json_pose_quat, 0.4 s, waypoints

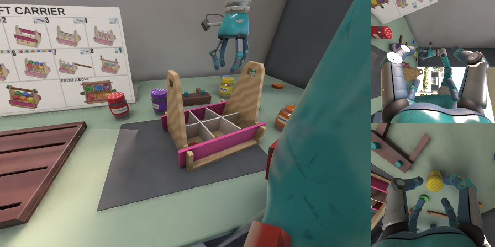R 317 -480 89, -2 -2 -100, -61 -80 3, 55, tips 0 -34 123, 34 0 123, 0 34 123, -34 0 123. L 389 -20 216, 18 -98 -1, 70 12 70, 91, tips 0 52 123, 52 0 123, 0 -52 123, -53 0 123. Base. Head -49 38. Camera 134 -65 184, 52 -60 -61, -75 -66 0
{"right": {"position": [0.317, -0.480, 0.089], "rotation": [0.015, 0.947, -0.319, -0.007], "gripper": 0.055, "thumb": [0.000, -0.034, 0.123], "index": [0.034, 0.000, 0.123], "middle": [0.000, 0.034, 0.123], "ring": [-0.034, 0.000, 0.123]}, "left": {"position": [0.389, -0.020, 0.216], "rotation": [0.673, 0.628, 0.330, -0.211], "gripper": 0.091, "thumb": [0.000, 0.052, 0.123], "index": [0.052, 0.000, 0.123], "middle": [0.000, -0.052, 0.123], "ring": [-0.053, 0.000, 0.123]}, "base": [0.000, 0.000, 0.000], "head": [-0.851, 0.655]}

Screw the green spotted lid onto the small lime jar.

{"right": {"position": [0.318, -0.479, 0.090]}, "left": {"position": [0.388, -0.019, 0.216], "thumb": [0.000, 0.053, 0.123], "middle": [0.000, -0.053, 0.123]}, "base": [0.001, -0.005, 0.151]}
